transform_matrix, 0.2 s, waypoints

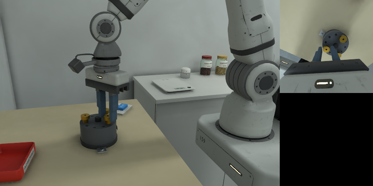R 465 -51 88, 1 0 -100, 59 -81 1, 29. Base. Camera 552 519 343, -28 -90 -32, -96 29 1
matrix: 0.807 0.590 0.011 0.465 0.590 -0.807 -0.002 -0.051 0.008 0.008 -1.000 0.088; gripper: 0.029
base: 0.000 0.000 0.000

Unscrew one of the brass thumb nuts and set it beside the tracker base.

matrix: 0.954 -0.299 0.008 0.465 -0.299 -0.954 -0.003 -0.052 0.008 0.000 -1.000 0.088
